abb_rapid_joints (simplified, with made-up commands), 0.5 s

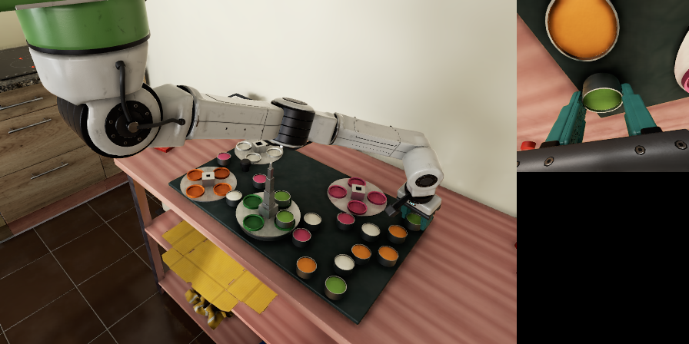R joints 2 70 87 42 -59 -60 -43, 962 -307 38, 37 -5 -93, 14 99 0, 46. Torso joints 520. Base. Camera 165 -450 684, 58 55 -59, 70 -71 2
MoveAbsJ [2.3,69.9,87.0,42.2,-58.8,-60.2,-43.1], v10, fine, tool0;
g_MoveTo 46.3;
Set_torso [520.3];
Set_base [0.0,0.0,0.0];

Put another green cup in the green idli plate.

MoveAbsJ [-1.0,71.5,87.5,49.4,-58.0,-63.9,-46.8], v60, fine, tool0;
g_MoveTo 40.3;
Set_base [0.0,0.1,0.0];
